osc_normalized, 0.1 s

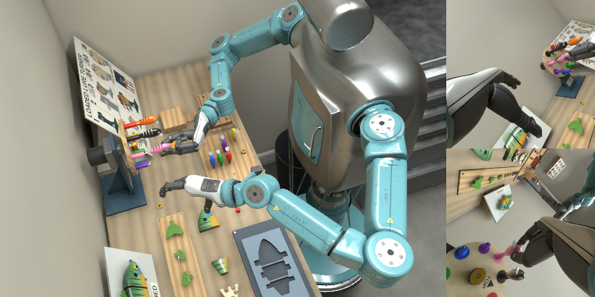R 544 -30 227, 100 -1 -1, 1 100 6, 5, tips 15 32 124, 16 58 125, 7 45 64. L 535 186 264, 45 -25 -86, -74 43 -51, 96, tips 15 12 123, 21 -106 124, 4 -106 125. Base. Camera 550 783 1182, -13 -61 -78, -95 29 -8

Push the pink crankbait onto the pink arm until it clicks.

[0.006, -0.004, -0.007, 0.018, 0.000, -0.014, 1.00, 0.000, 0.000, 0.000, 0.000, 0.000, 0.000, 0.000, 0.000, 0.000, 0.000, 0.000, 0.000, 0.000, 0.000, 0.000, -1.00, 0.000, 0.000, 0.000, 0.000, 0.000, 0.000, 0.000, 0.000, 0.000, 0.000, 0.000, 0.000]
